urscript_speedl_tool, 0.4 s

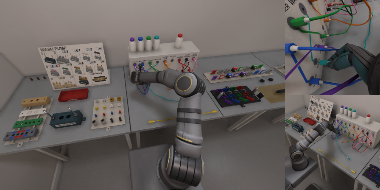R 10 602 635, -29 58 76, 87 49 -4, 0, tips 12 30 104, 14 46 106, 6 37 57. Base. Head -10 51. Camera 675, 0 78 63, 100 0 0

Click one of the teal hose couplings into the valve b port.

speedl(in_tool([0.012, -0.002, 0.011, 0.00, 0.00, 0.00]), a=5)
rq_move(255)
set_thumb([0.000, 0.000, 0.000])
set_index([0.000, 0.000, 0.000])
set_middle([0.000, 0.000, 0.000])
set_base([0.000, 0.000, 0.000])
set_head([0.00, 0.00])
